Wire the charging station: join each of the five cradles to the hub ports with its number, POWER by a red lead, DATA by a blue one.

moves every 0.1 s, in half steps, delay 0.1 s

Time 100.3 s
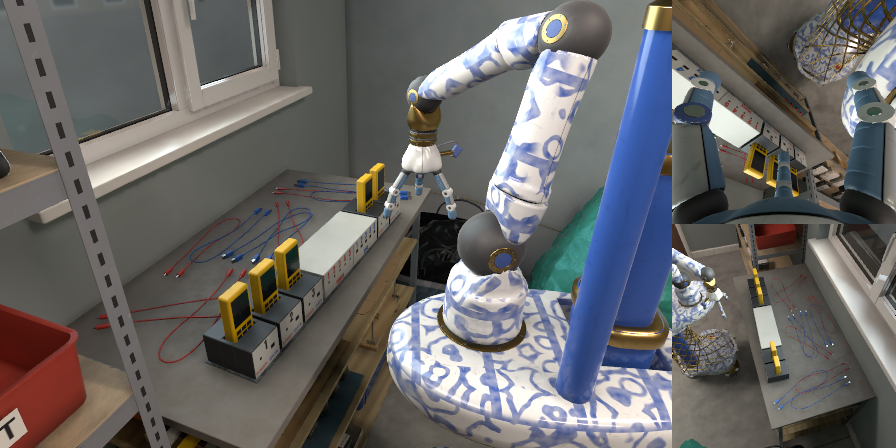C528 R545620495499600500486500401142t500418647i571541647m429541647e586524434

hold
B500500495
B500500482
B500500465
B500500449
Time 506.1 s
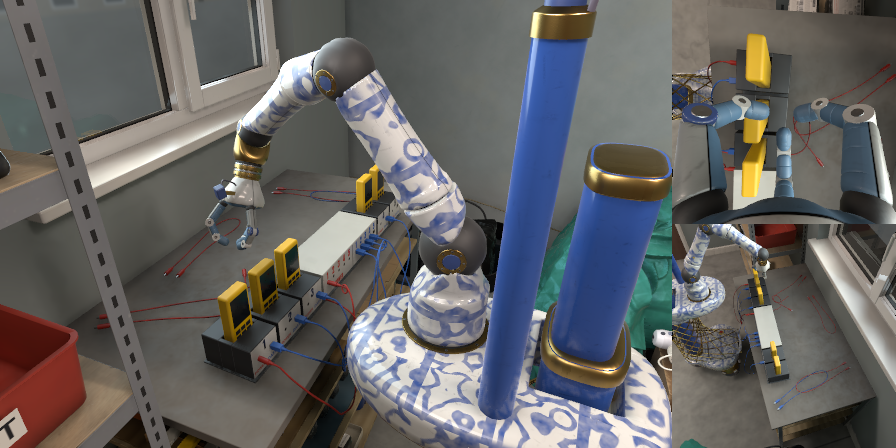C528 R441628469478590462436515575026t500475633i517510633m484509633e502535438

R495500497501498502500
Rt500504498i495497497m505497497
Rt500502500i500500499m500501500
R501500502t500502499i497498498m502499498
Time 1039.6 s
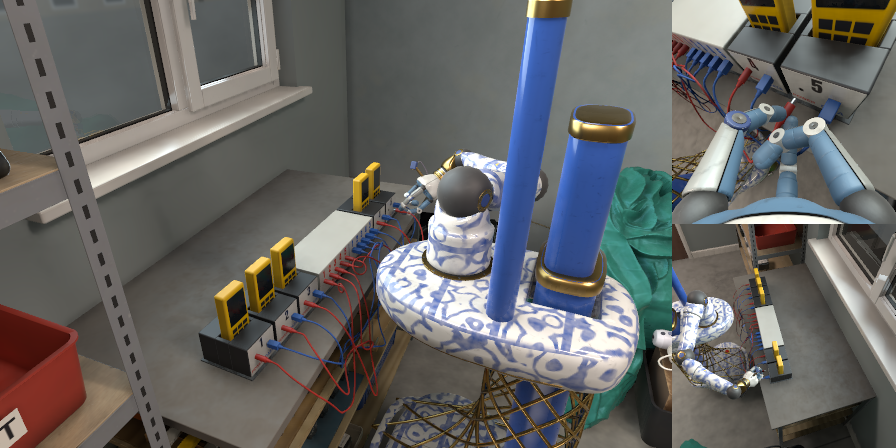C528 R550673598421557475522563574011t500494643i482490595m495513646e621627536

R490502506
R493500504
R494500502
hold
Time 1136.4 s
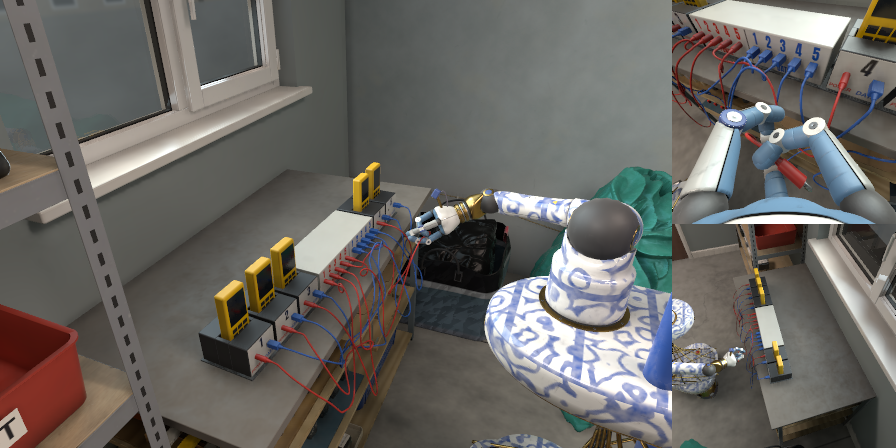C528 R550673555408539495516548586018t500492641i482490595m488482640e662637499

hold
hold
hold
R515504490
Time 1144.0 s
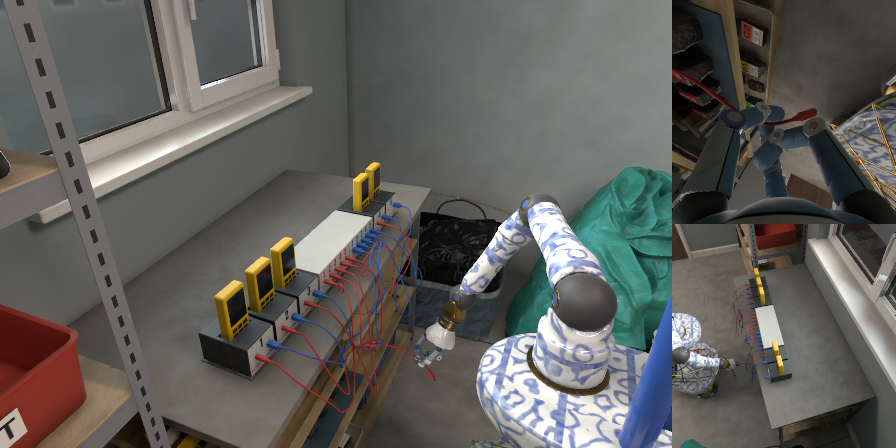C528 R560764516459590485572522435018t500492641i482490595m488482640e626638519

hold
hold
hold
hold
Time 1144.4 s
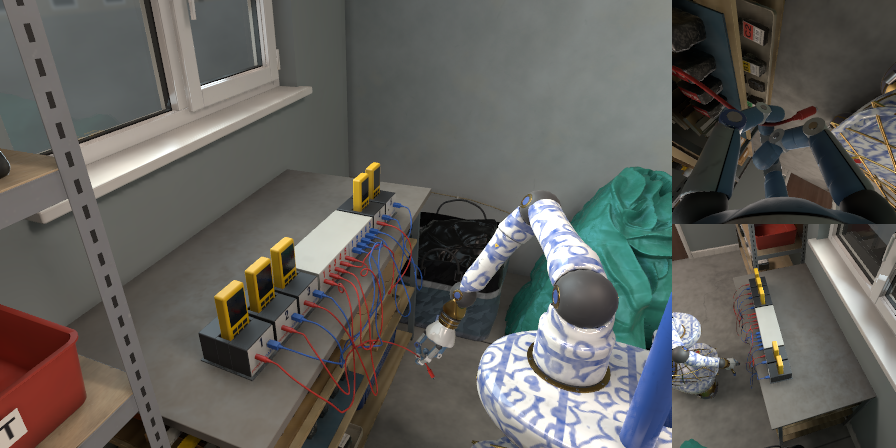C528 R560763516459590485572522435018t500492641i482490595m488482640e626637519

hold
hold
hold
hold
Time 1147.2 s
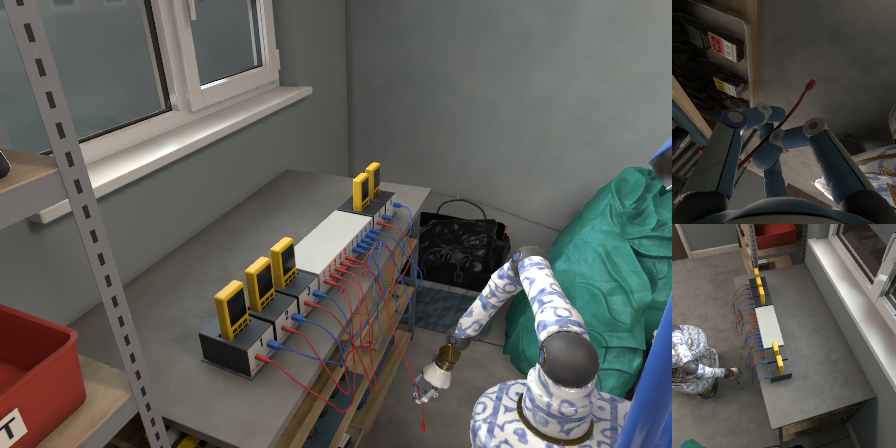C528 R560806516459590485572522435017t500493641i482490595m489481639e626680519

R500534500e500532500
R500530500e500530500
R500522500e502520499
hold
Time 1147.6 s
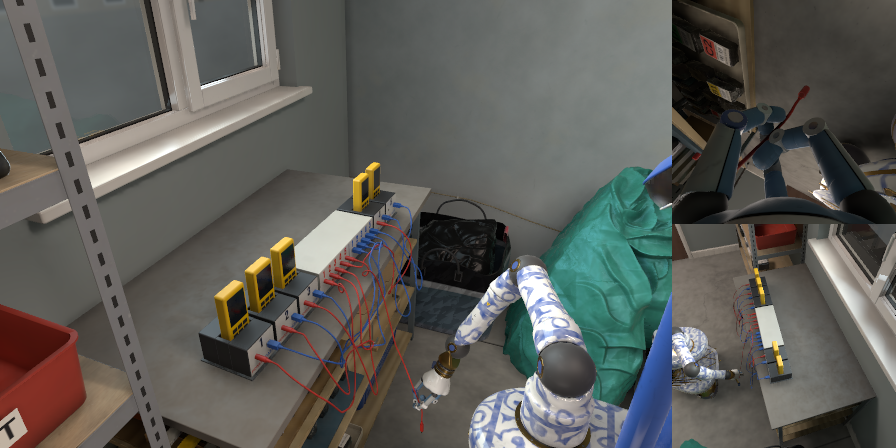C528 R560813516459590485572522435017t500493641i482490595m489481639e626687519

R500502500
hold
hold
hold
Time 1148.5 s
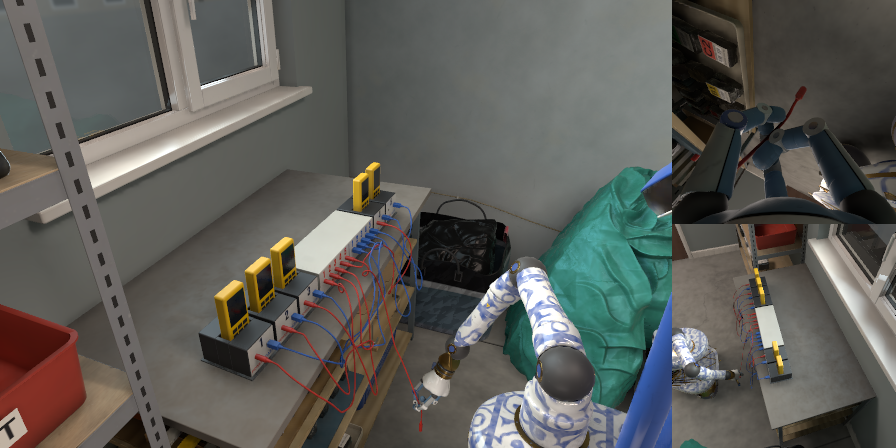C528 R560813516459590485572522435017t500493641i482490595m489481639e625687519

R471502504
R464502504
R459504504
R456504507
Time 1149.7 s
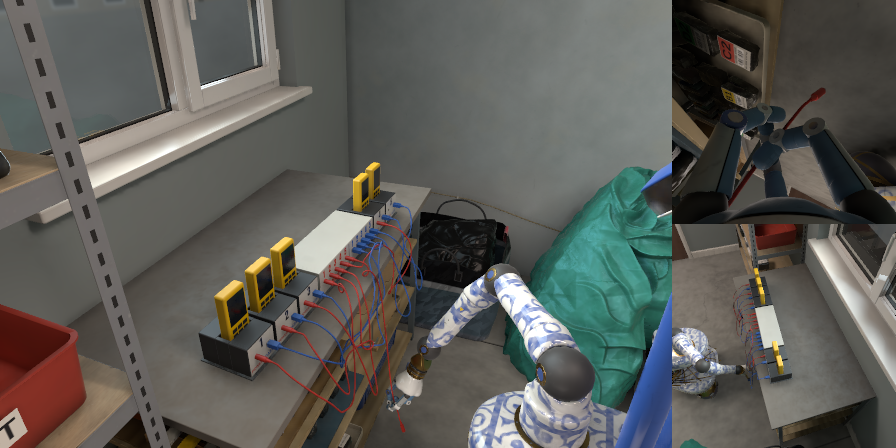C528 R539815519459590484573522435017t500493641i482490595m489481639e610692520

hold
Rt500488501i502501510m497516507
Rt500487501i505503515m498518504
Rt500487501i507504516m498518504
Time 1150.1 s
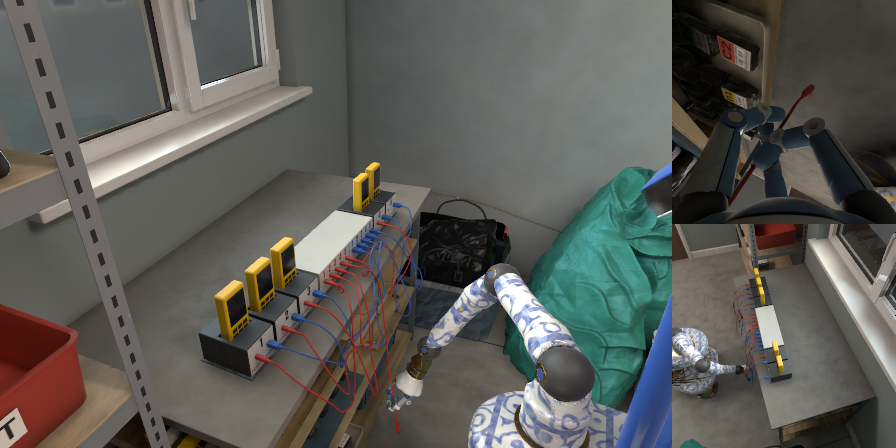C528 R539815519459590484573522435018t500489640i483490600m487485641e610692520

Rt500488500i509505515m498518501
Ri510506515m493514503
Ri511506514m491512503
Ri512507514m488510503
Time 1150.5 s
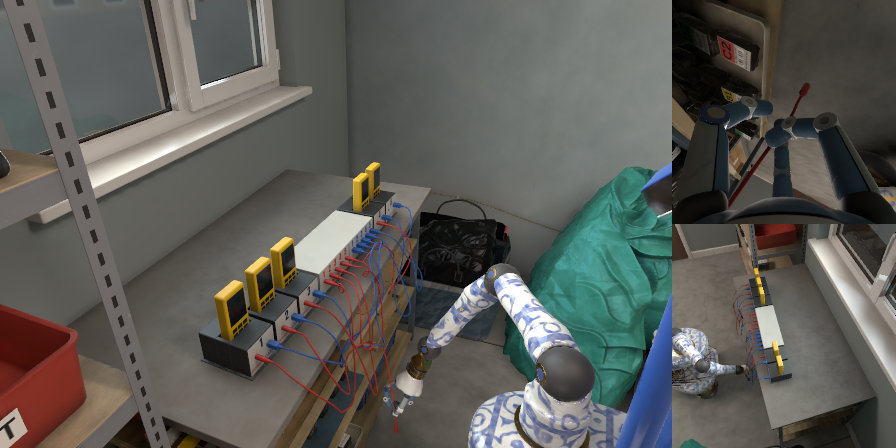C528 R539815519459590484573522435018t500475641i493496619m484508645e610692520

Ri513508513m488508502
Ri514508512m491505501
Ri515509510
Rt500501500i516509509
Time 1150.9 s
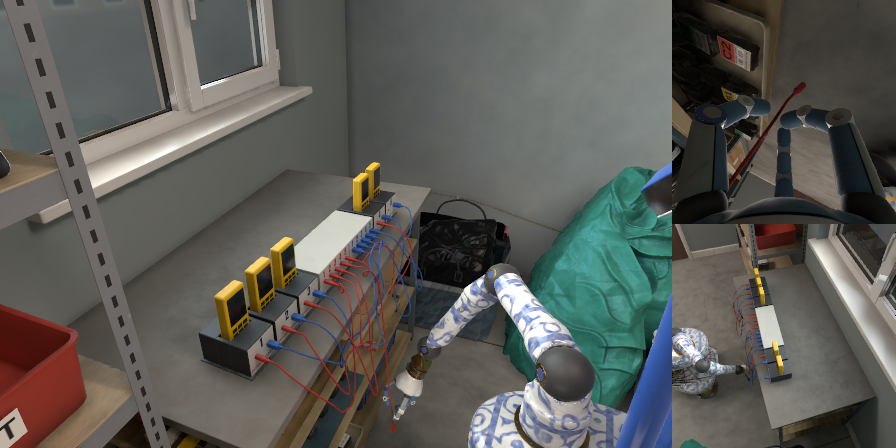C528 R539815519459590484573522435029t500474641i508505635m472516647e610692520

Ri515509508
Rt500497503i512507506
Rt500491506i509505505
Ri506503503
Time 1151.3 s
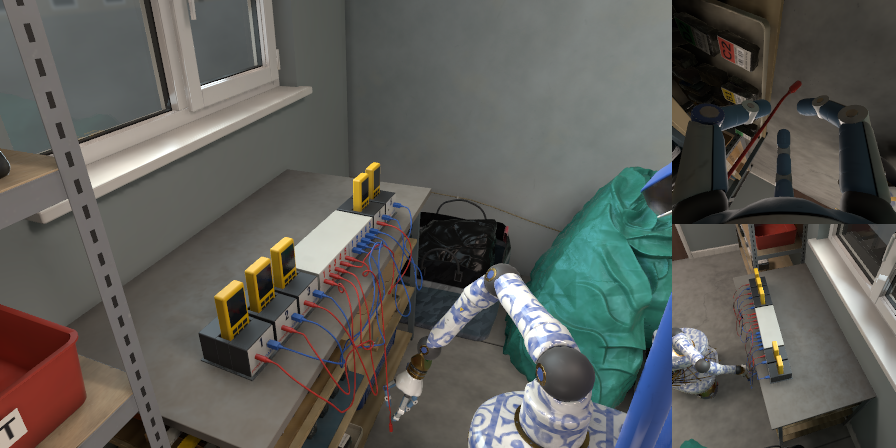C528 R539815519459590484573522435044t500473643i525515644m470517647e610692520

hold
hold
hold
hold
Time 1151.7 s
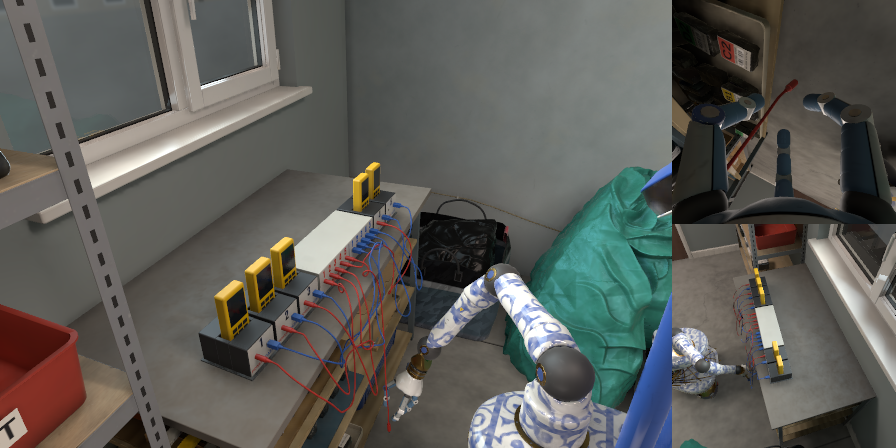C528 R539815519459590484573522435052t500466647i529517646m470517647e610692520

hold
hold
hold
hold
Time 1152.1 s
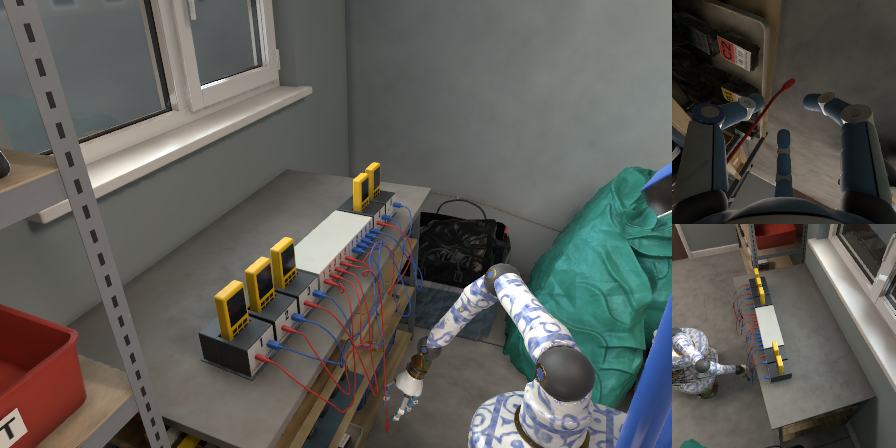C528 R539815519459590484573522435052t500466647i529517646m470517647e610692520

hold
hold
hold
hold
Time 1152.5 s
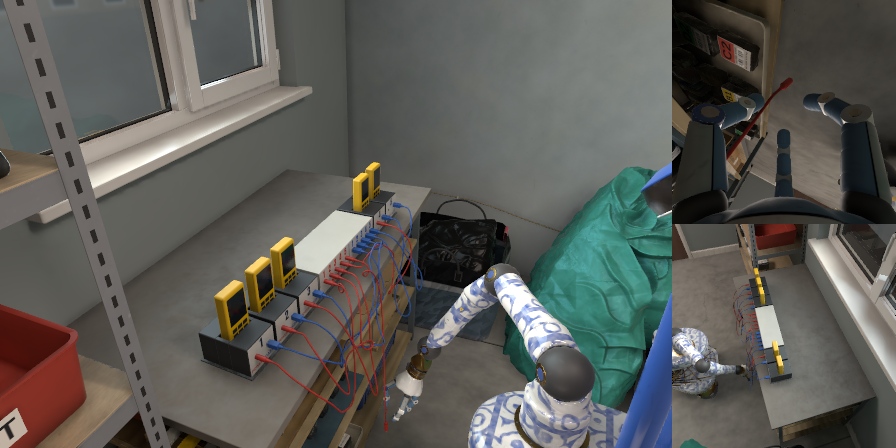C528 R539815519459590484573522435052t500466647i529517646m470517647e610692520

hold
hold
hold
hold
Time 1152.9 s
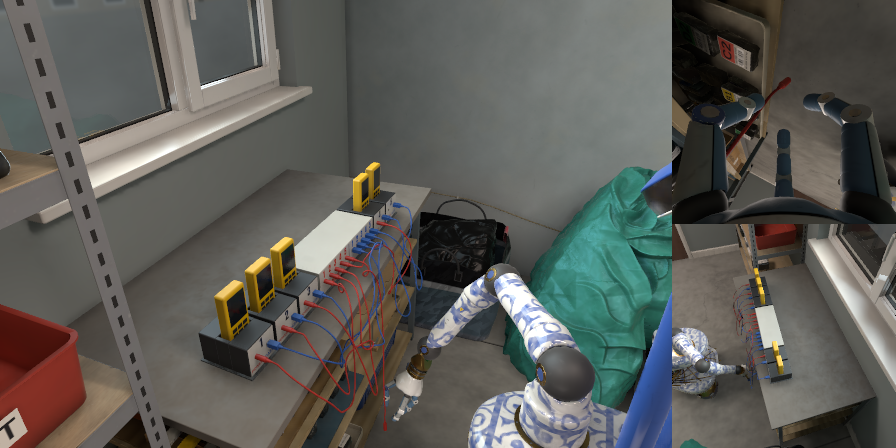C528 R539815519459590484573522435052t500466647i529517646m470517647e610692520

hold
hold
hold
hold
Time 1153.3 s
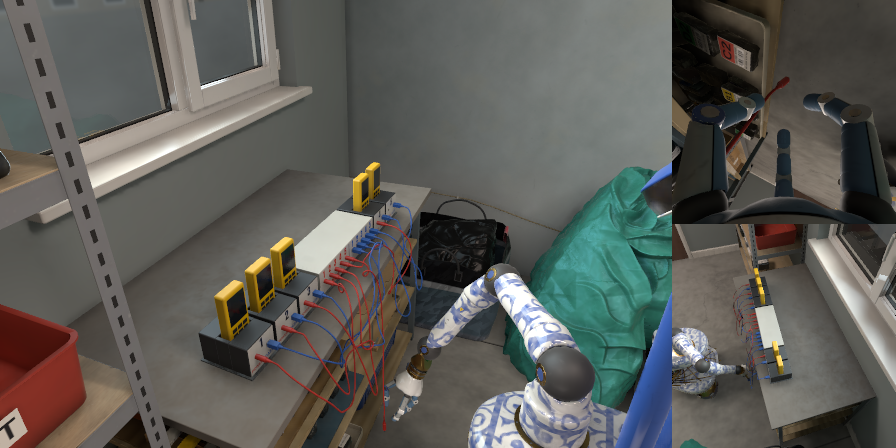C528 R539815519459590484573522435052t500466647i529517646m470517647e610692520

hold
hold
hold
hold
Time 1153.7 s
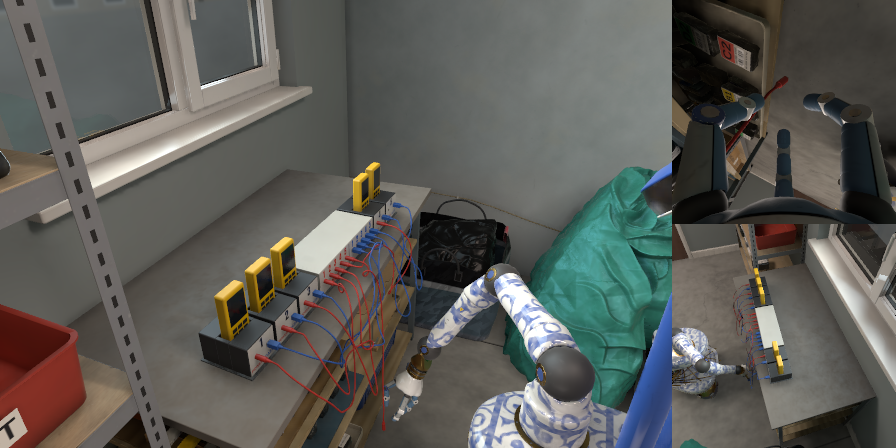C528 R539815519459590484573522435052t500466647i529517646m470517647e610692520

hold
hold
hold
hold
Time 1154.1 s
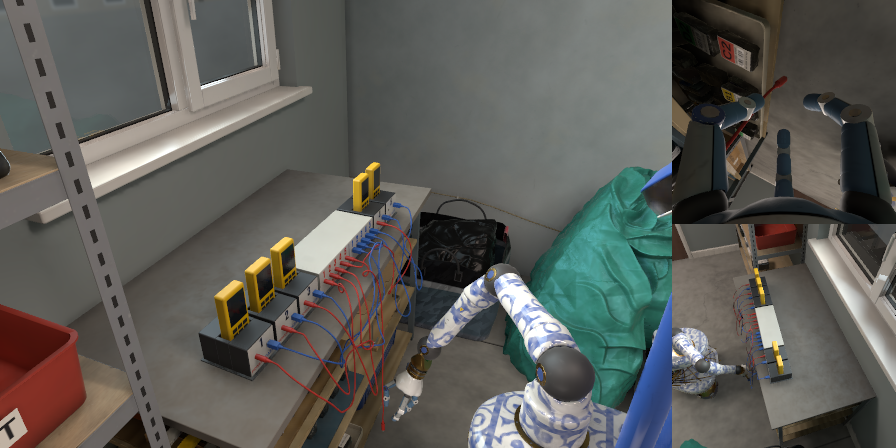C528 R539815519459590484573522435052t500466647i529517646m470517647e610692520

hold
R497506503t500502500i499500501m502499500
R494516508t500506500i496498501m505497500
R491524511i496498500
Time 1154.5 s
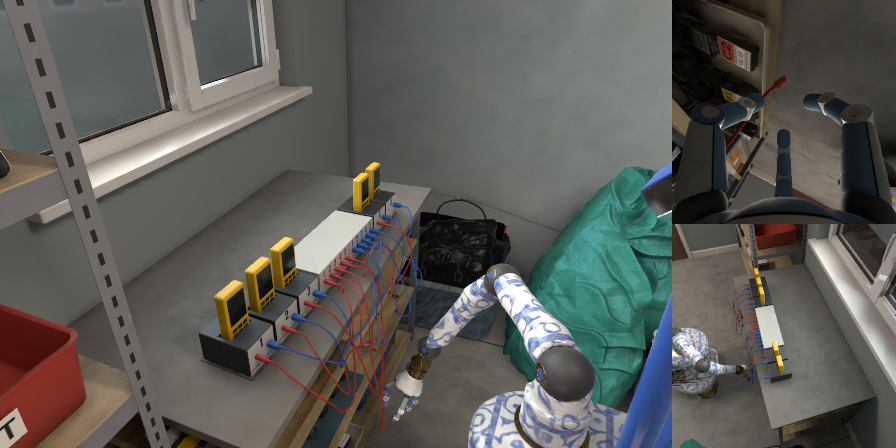C528 R538816519459590484573522435050t500467647i529517647m471516647e609694520

R488530510t500505500i495497500m505498500
R484534506t500508497i490494496m510494496
R481536503t500501500i498498500m502499500
R480536499
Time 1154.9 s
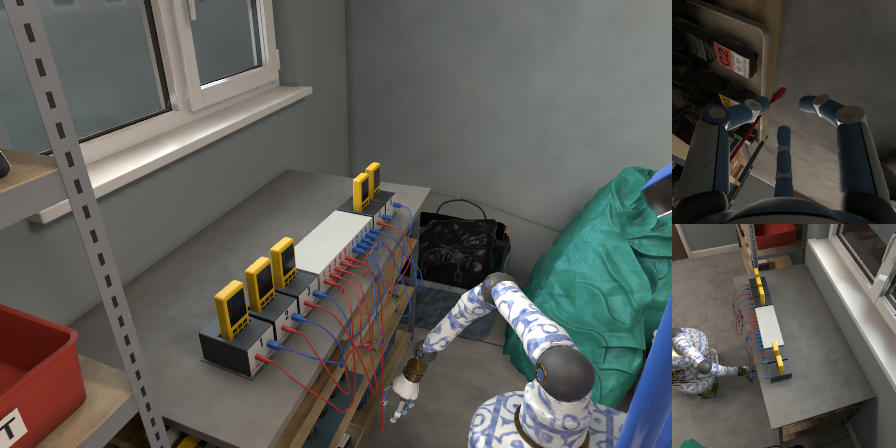C528 R535823521459590484573522435032t500476645i521512645m480512645e607703519

R479534494
R482526494t500499500
R488520495
R490514495
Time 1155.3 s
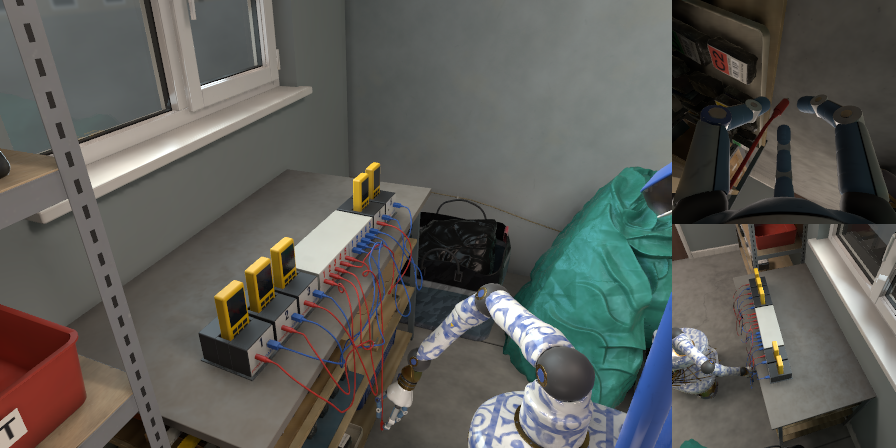C528 R531830520459590484573522435037t500473647i523513647m478513647e603709517

R493510498
R496506498
R499504498
R499502498
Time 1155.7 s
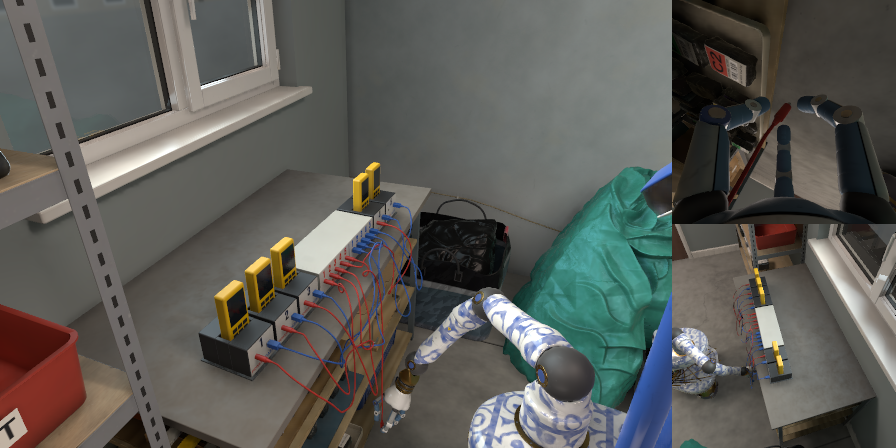C528 R530832520459590484573522435037t500473646i523513647m477513647e602711517

hold
R500500500
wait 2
R497498500
R496498501
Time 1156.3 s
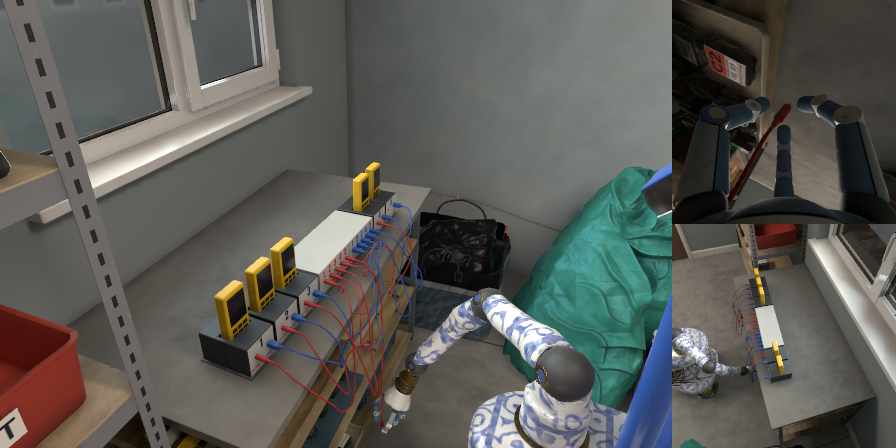C528 R530832519459590484573522435037t500473646i523513647m477513647e602711517

R494498502
R493498501
hold
hold
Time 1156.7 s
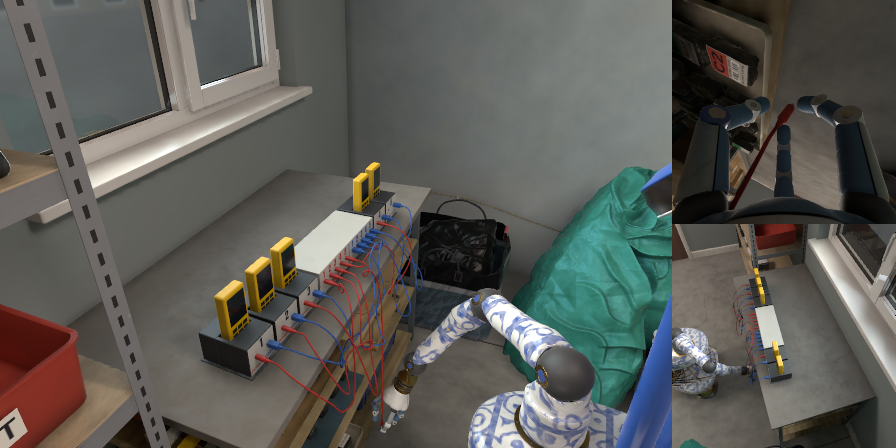C528 R528832520459590484573522435037t500473646i523513647m477513647e601711517

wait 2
Rt500504501i495498500m505497500
hold
Rt500505500i495497500m505497500
Rt500506500i495497500m505497500
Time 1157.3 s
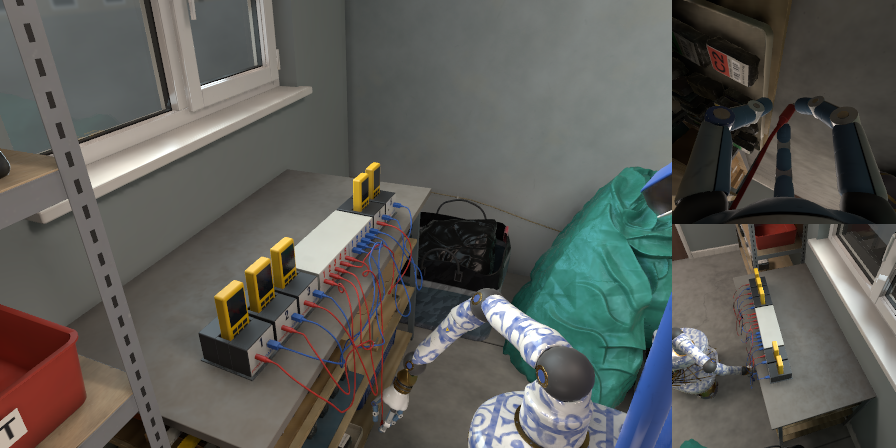C528 R528832520459590484573522435028t500477647i519511647m482510647e601711517

Rt500506500i495497500m505497500
Rt500506500i495497500m505497500
Rt500506500i495497500m506497500
Rt500506499i495497499m506497499
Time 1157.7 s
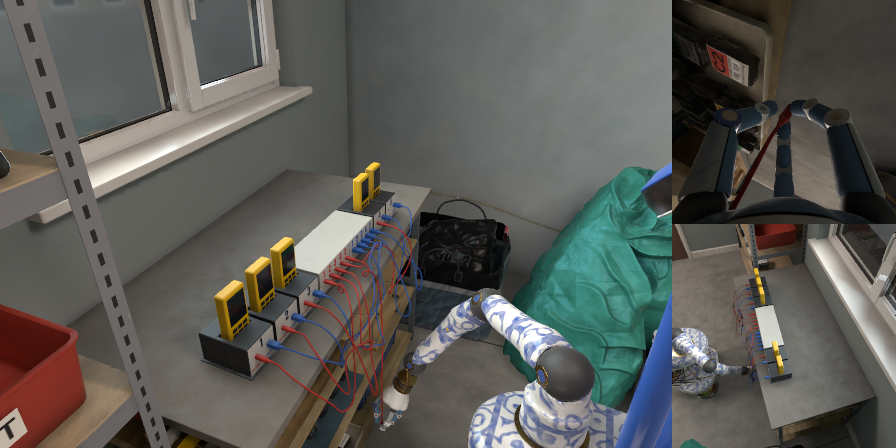C528 R528832520459590484573522435014t500485647i513508647m487507647e601711517

Rt500506499i494497499m506497499
Rt500506499i499500499m502499499
Rt500511495i485492491m515491491
Rt500521486i472484478m528484477
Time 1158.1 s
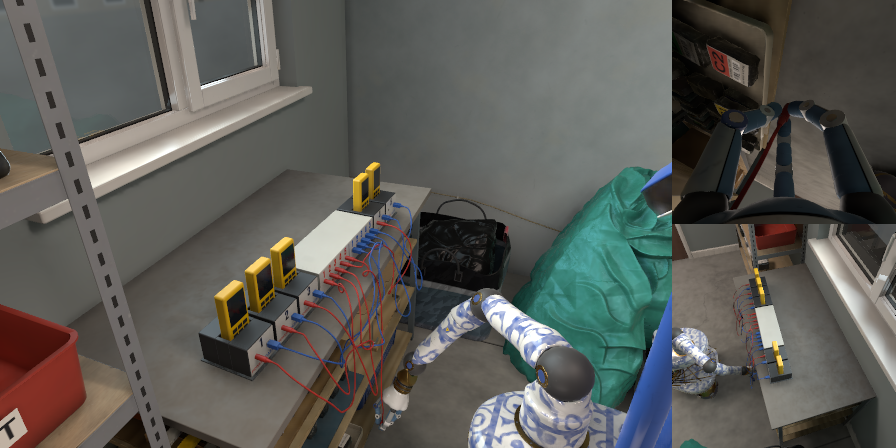C528 R528832520459590484573522435008t500490647i512507647m489506647e601711517

Rt500528479i463479466m537478465
Rm536479466
Rt500525481i465480467
Rt500525482
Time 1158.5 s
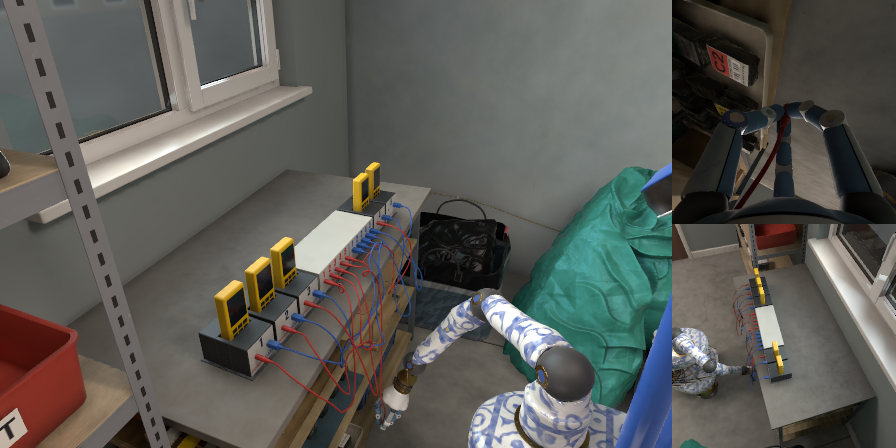C528 R528832520459590484573522435005t500492645i510506646m491505646e601711517

Rm536480466
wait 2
R513496500
R526490499
R537486497
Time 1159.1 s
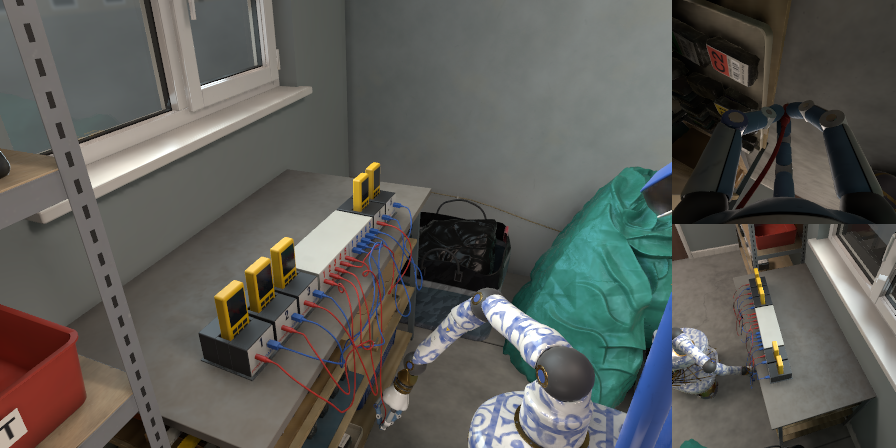C528 R530831520459590484573522435005t500491645i510506646m491505646e603709517

R548482498
R561472495
R572464491
R575458489
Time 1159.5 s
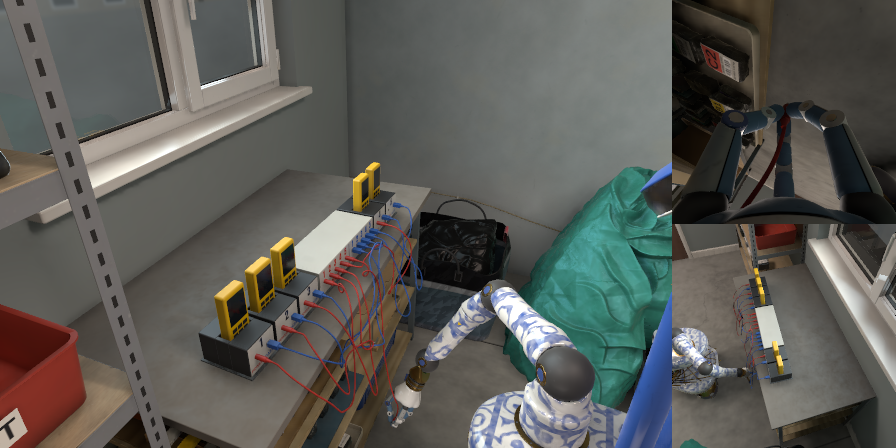C528 R542826519459590485572522435005t500491645i510506646m491505646e613701520

R570454490
R563456488
R555462490
R543470492
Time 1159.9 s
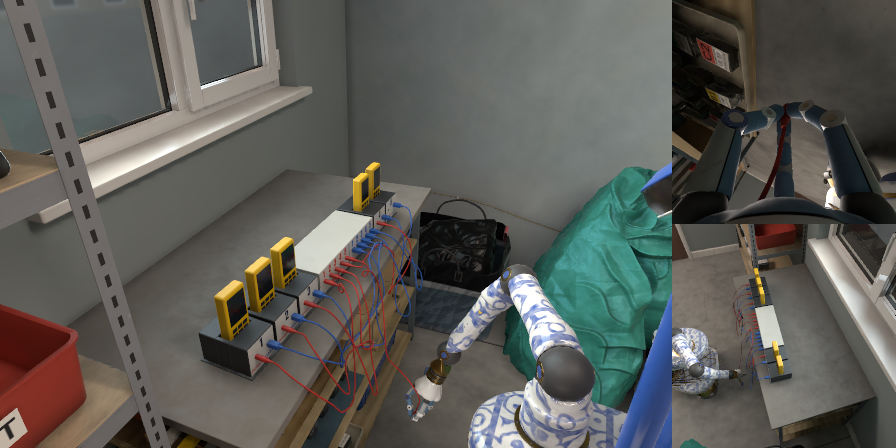C528 R557817516459590485572522435005t500491645i510506646m491505646e625690519

R530478495t500524483i464481467m537481466
R516488497
hold
hold
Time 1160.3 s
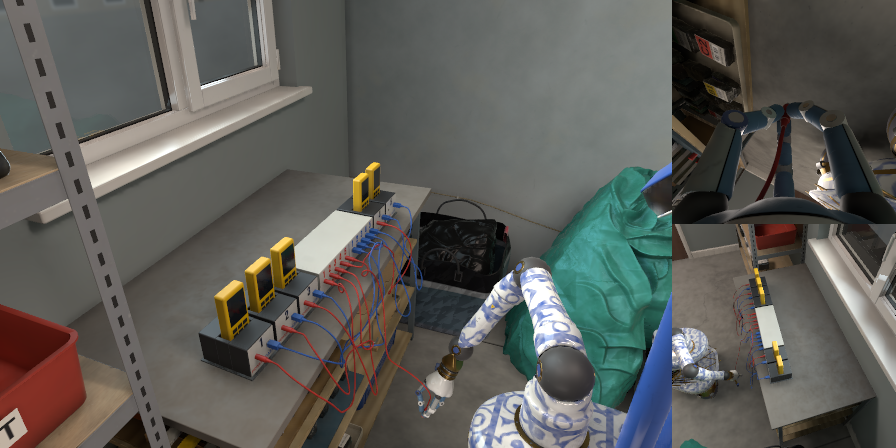C528 R563813515459590484573522435005t500491645i510506646m491506646e629687519

hold
R500498500
R500492500e493488501
R500482500e493480501
R500474500e497474500
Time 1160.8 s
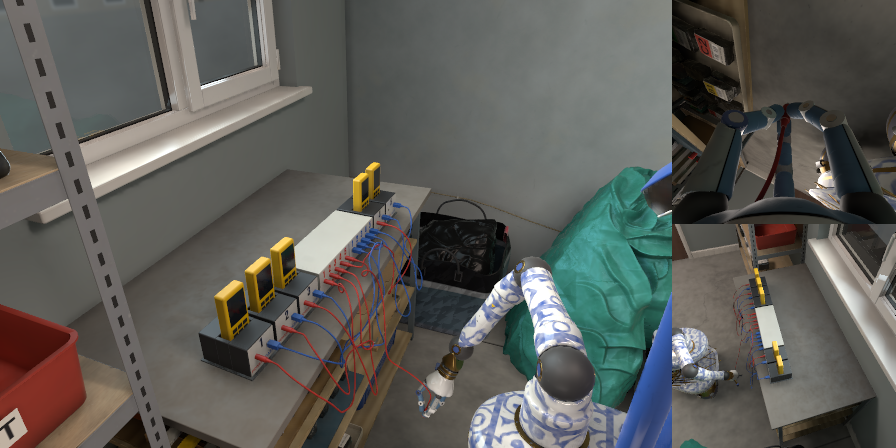C528 R562811515459590484573522435005t500491645i510506646m491506646e628685519

R499468498e500468500
R500458500e500460500
R500452500e500452500
R500448500e502450499
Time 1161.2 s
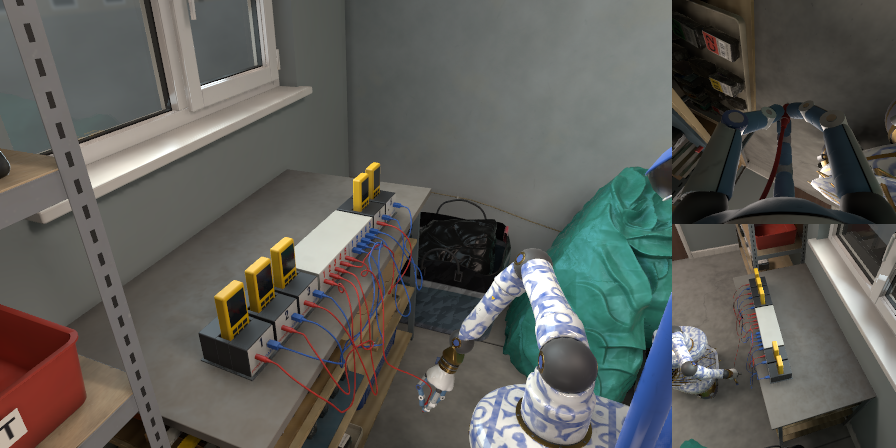C528 R563803515459590484573522435005t500491645i510506646m491506646e628676519

R500458500e503458500
R500460500t500524484m537482465e500462500
R500458500e500460500
R500458500e500458500
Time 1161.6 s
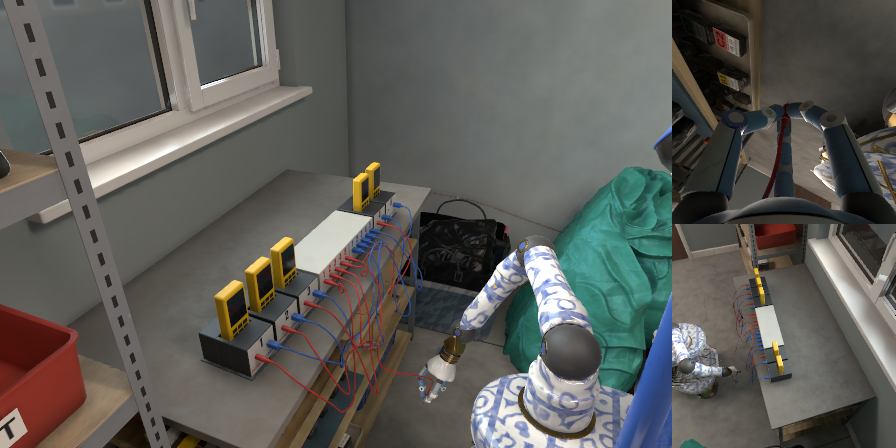C528 R562794515459590484573522435005t500492645i510506646m491506646e629666519

R500460500e500462500
R500464500e500464500
R500462500e500464500
R500462500e500464500
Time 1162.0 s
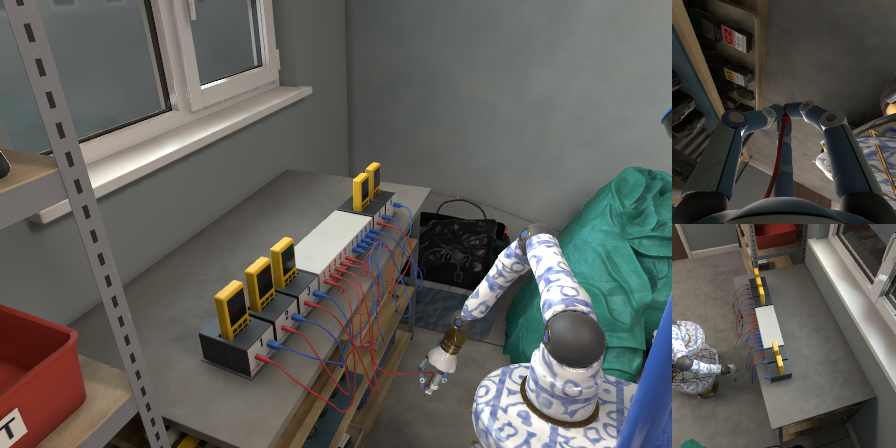C528 R563785515459590484573522435005t500491645i510506646m491506646e629658519

R500462500e500464500
R500462500e500464500
R500462500e500462500
R500466500e498466501
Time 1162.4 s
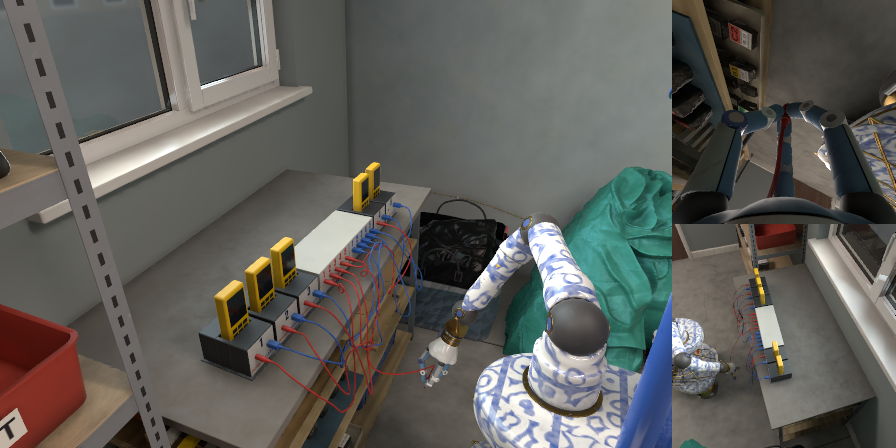C528 R563777515459590484573522435005t500491645i510506646m491506646e629650519

R500458500t500523484i463481466m537482465e500460500
R500458500e500458500
R500458500t500526481i465479468m535479467e500458500
R500462500e500462500
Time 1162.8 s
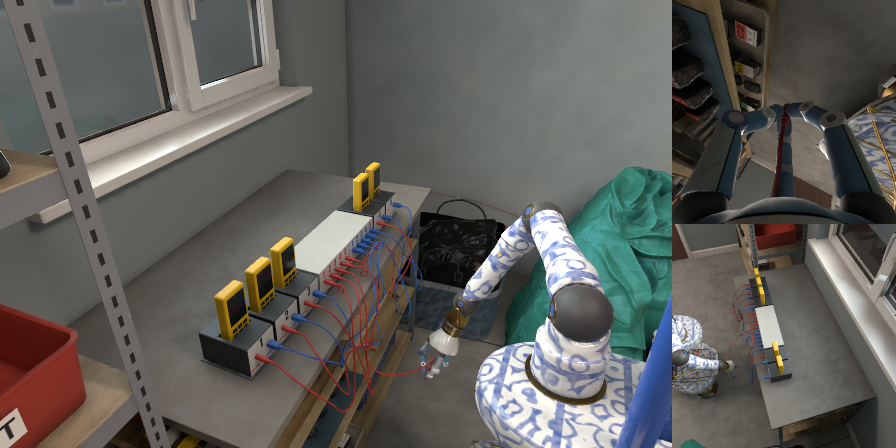C528 R563768515459590484573522435005t500491645i510507646m491506646e629641519

R500462500e500464500
R500462500e500464500
R500460500e500462500
R500462500e500462500
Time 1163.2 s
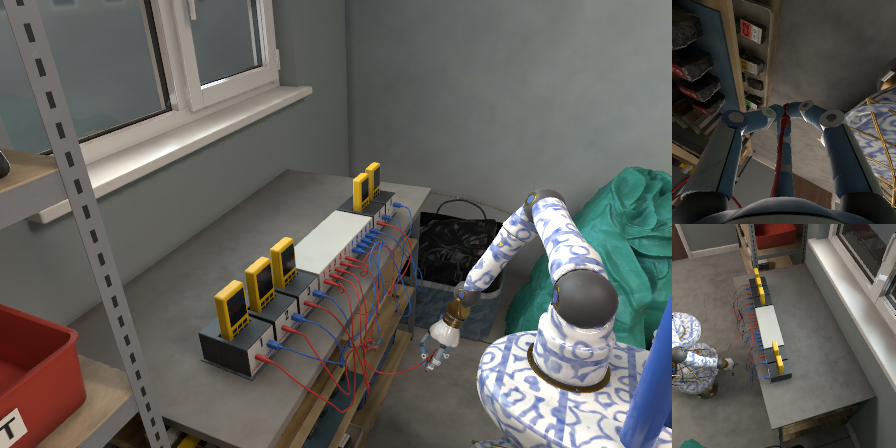C528 R563760515459590484573522435005t500491645i510506646m491505646e629632519

R500464500e500464500
R500464500e500464500
R500464500e500464500
R500464500e500466500
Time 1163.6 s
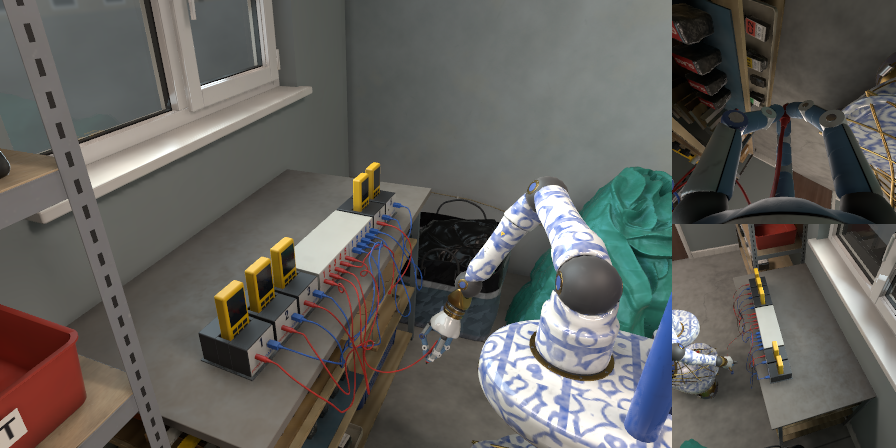C528 R563752515459590484573522435005t500491645i510506646m491505646e628625519

R500464500e500466500
R500466500e500468500
R499474498e498474501
R499484498e498482501
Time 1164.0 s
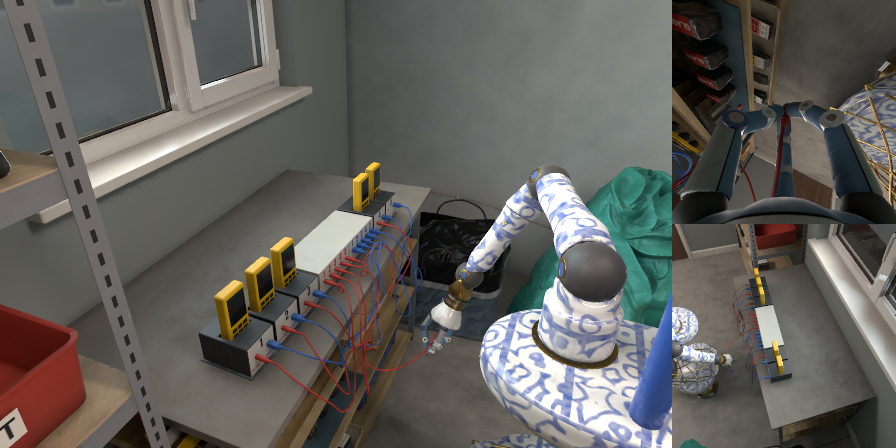C528 R562744515459590484573522435005t500491645i510506646m491505646e628618519

R500492500
hold
hold
hold
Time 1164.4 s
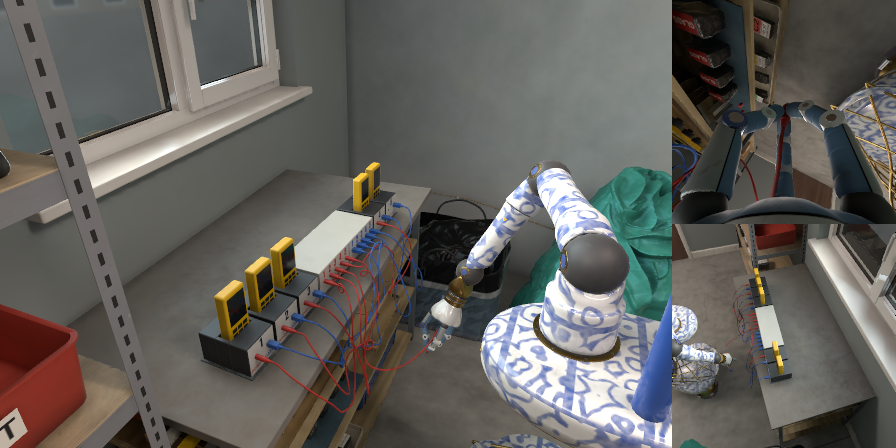C528 R562743515459590484573522435005t500491645i510506646m491505646e628617519

R504486507507496499500
R509474513514490498500
R512472516517488498500
R510472515517488498500
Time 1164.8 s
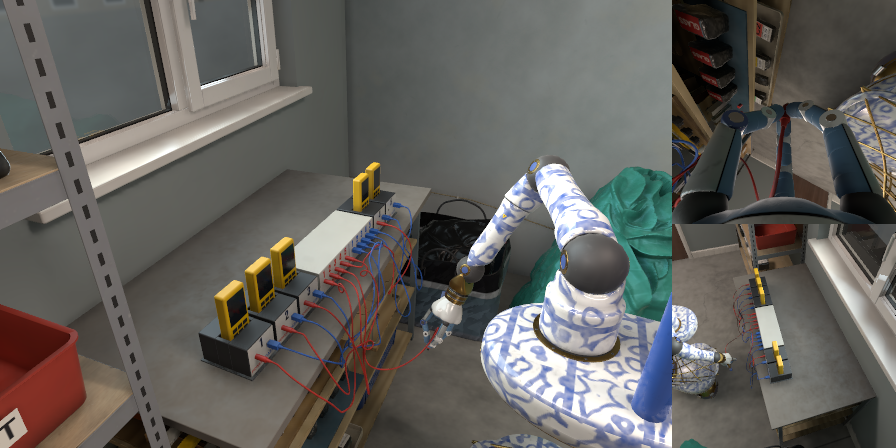C528 R564740517460591489576526440005t500491645i510506646m491505646e625610518

R510472515517490498500
R509472516517490498500
R510470518518488500500
R513468518520486499500
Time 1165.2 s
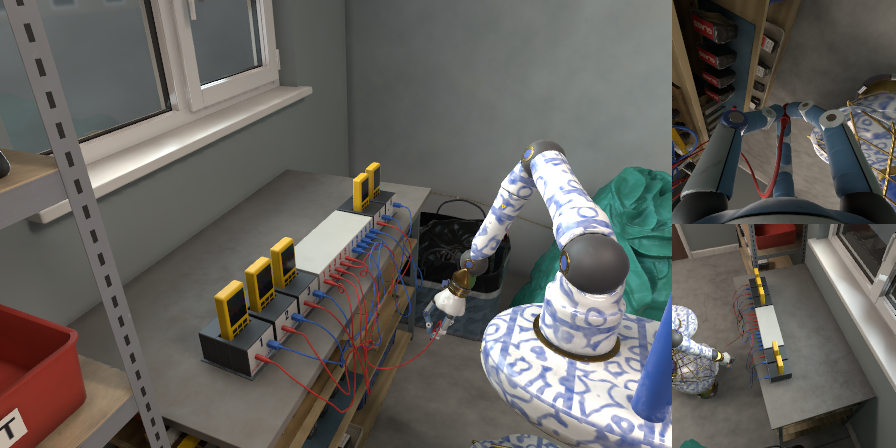C528 R566734520461592497580532450005t500491645i510506646m491505646e620600516

R514466520520486499500
R511466519520486499500
R513468518521486500500
R511468519523488499500
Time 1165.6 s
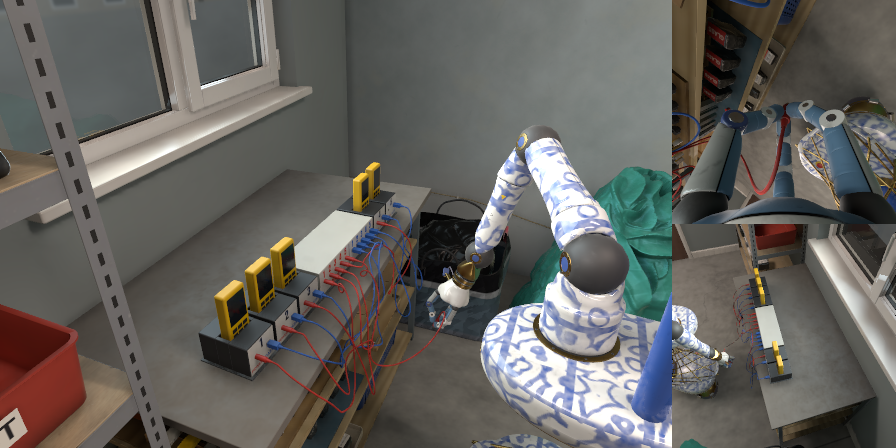C528 R569726525461592508585539465005t500491645i510506646m491505646e613590513

R513466521521488497500
R511466519521486497500
R513468518520486499500e484470485
R514468520520486499500
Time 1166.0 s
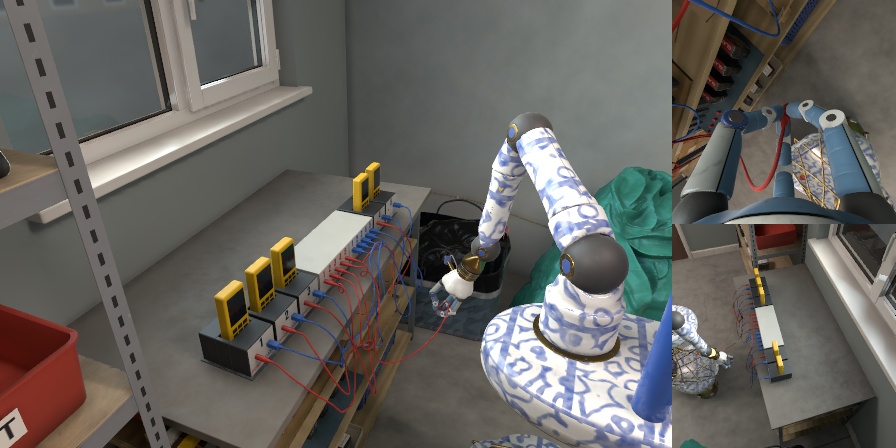C528 R571719529461590519588542480005t500491645i510506646m491505646e606582508

R514468520520486499500
R513466521523488499500
R514466520523488499500
R514468520520486499500
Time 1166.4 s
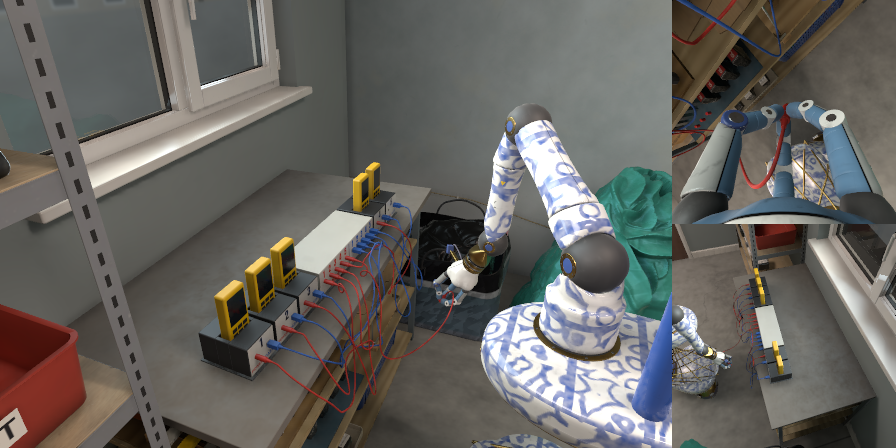C528 R574712534459587529590544496005t500491645i510506646m491505646e603577505

R511468519520486499500
R511468519523486499500
R514468520523488499500
R514468520520488499500
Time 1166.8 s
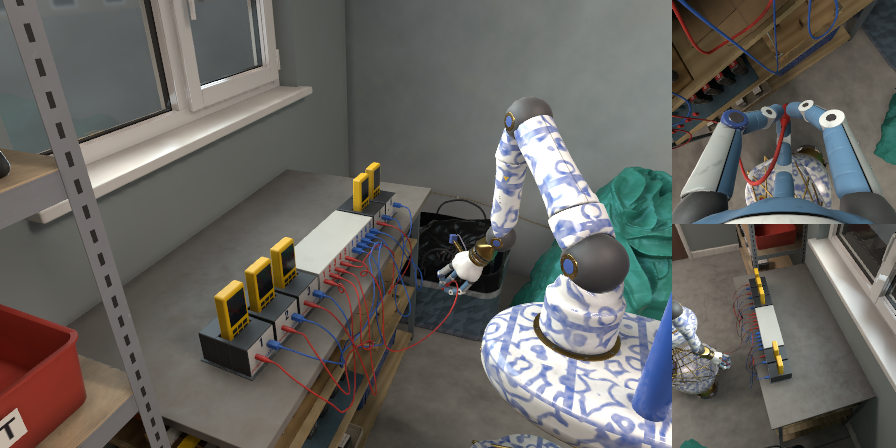C528 R577704539457582538590542512005t500491645i510506646m491505646e602573502

R513466521520486499500
R513466521521486500500e515488493
R514468520521488500500e516490494
R514468520521488500500
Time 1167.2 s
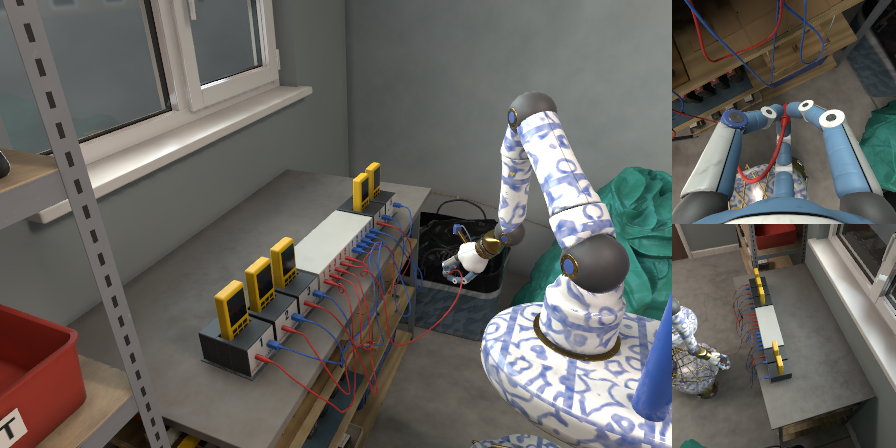C528 R580697543453575546588538528005t500491645i510506646m490505646e605570500

R513468521521486497500
R511468519521486497500
R511470519521486500500
R510472521521486500500
